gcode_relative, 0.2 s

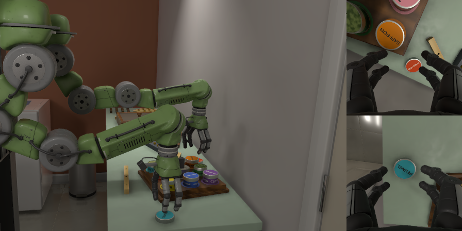R 437 -161 58, 0 0 -100, -18 98 0, 64, tips 18 -40 146, 18 40 147, -18 40 147, -18 -40 146. L 633 244 94, -4 4 -100, -53 84 5, 65, tips 19 40 147, 18 -40 146, -18 -40 147, -18 40 146. Base. Camera 274 -1037 515, 19 96 -21, 98 -19 4

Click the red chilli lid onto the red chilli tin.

T2 G91 G1 X15.1 Y35.3 Z-14.9 A-1.0 B-0.5 C4.6 S65.0
